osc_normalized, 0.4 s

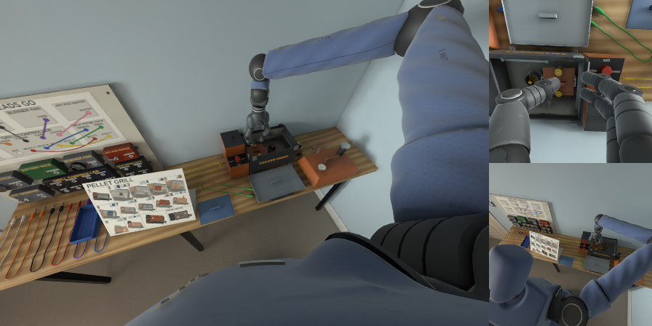R 735 -244 233, -1 0 -100, -4 100 0, 34, tips 0 -29 176, 15 27 178, -15 27 178. Base. Head -14 52. Camera 131 -25 847, 60 -15 -79, -25 -97 0

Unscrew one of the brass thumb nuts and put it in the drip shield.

[0.147, -0.203, 0.013, -0.004, -0.002, -0.348, 0.55, 0.000, 0.000, 0.000, 0.000, 0.000, 0.000, 0.000, 0.000, 0.000, 0.000, 0.000, 0.000, 0.000, 0.000]
